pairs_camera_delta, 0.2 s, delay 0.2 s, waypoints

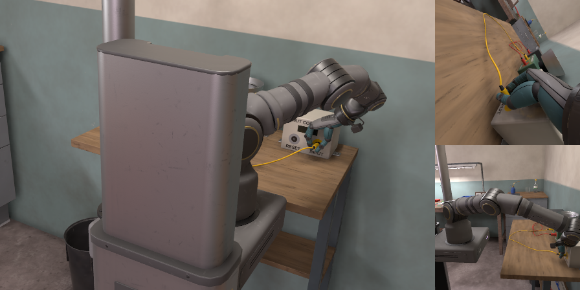R 284 7 1386, -10 85 52, -92 -28 28, 4, tips 21 34 103, 15 50 105, 3 50 106. Base. Camera 1381, 7 -91 -40

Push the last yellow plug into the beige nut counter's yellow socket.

position x=-3 y=+1 z=-5 rotation rx=+4.1 ry=-1.6 rz=-3.4 grip=+17 thumb thumb_x=-5 thumb_y=-12 thumb_z=+1 index index_x=+1 index_y=+8 index_z=+0 middle middle_x=+0 middle_y=+7 middle_z=+0 | base forward=+0 left=-1 turn_left=+0.0
